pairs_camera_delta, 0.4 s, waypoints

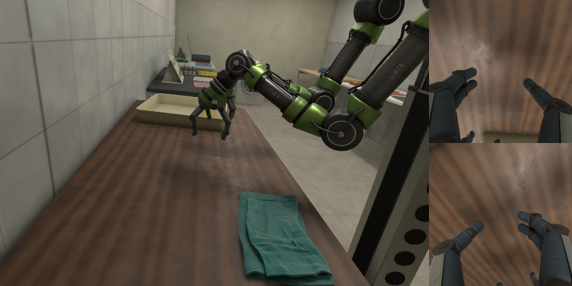R 16 -102 1055, -10 92 37, 95 20 -25, 58, tips 0 -38 145, 12 37 147, -12 37 146. L -18 -34 879, -10 92 37, -99 -11 -1, 80, tips 0 49 146, 12 -48 147, -12 -48 147. Base. Camera 1249, 10 -92 -37

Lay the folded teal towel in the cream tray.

R: position x=+0 y=+0 z=-1 grip=-1 thumb thumb_x=+0 thumb_y=+0 thumb_z=+0 index index_x=+0 index_y=+0 index_z=+0 middle middle_x=+0 middle_y=+0 middle_z=+0 | L: position x=+0 y=+0 z=-1 grip=-1 thumb thumb_x=+0 thumb_y=+0 thumb_z=+0 index index_x=+0 index_y=-1 index_z=+0 middle middle_x=+0 middle_y=+0 middle_z=+0 | base forward=-58 left=+111 turn_left=+2.8
